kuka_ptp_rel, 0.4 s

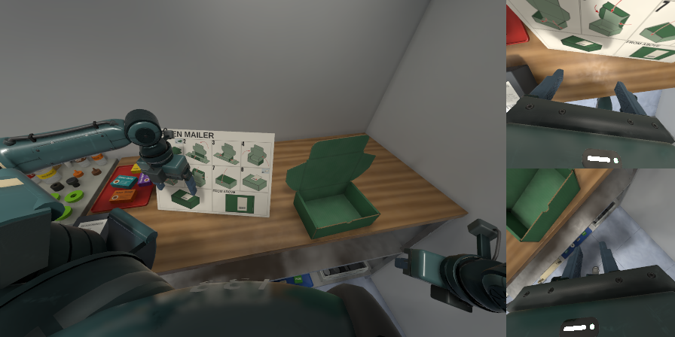R joints 16 36 -22 139 32 -108 39, 385 -205 143, 44 5 -90, 10 -99 -1, 32. L joints 109 100 -112 132 82 -87 49, 298 400 170, 7 2 -100, 29 -96 0, 95. Torso joints 443. Base. Head 28 42. Camera 103 39 557, 66 35 -67, 47 -88 0

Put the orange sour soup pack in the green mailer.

R: PTP_REL {A1 0.49, A2 -0.13, A3 0.13, A4 0.15, A5 0.36, A6 -0.61, A7 0.09}
L: PTP_REL {A1 -1.64, A2 14.26, A3 3.77, A4 -6.14, A5 -2.83, A6 -0.13, A7 -15.06}
SET_torso({t1 -2.8})
